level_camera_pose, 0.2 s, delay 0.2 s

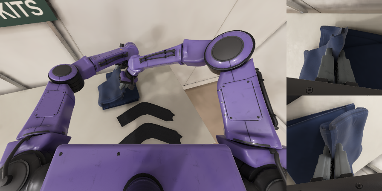R -134 516 356, -51 86 -7, -83 -51 -24, 10. L -186 516 529, -56 81 19, 82 51 25, 10. Base. Head 0 60. Camera 1482, 0 87 50, 100 0 0
R466629339449586493417449476010 L454629382444581519582551525010 B500500500 E500500

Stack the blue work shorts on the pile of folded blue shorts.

R476638342451587494416452475005 L463638385447582520584549524005
